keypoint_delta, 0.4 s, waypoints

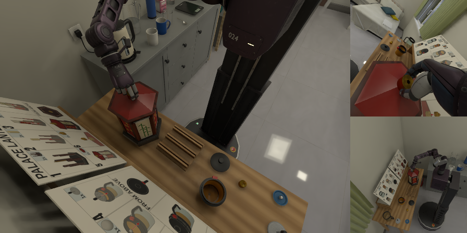R -156 465 396, 4 100 -5, 56 -6 -83, 28, tips 12 19 104, 20 59 105, 5 59 105, -9 35 47, -18 35 43. Base. Camera 732, 1 84 54, 100 -1 0

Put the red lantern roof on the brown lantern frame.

R500512501508499487492501511t503525492i498486496m500490496r500500500l500500500 B500500500
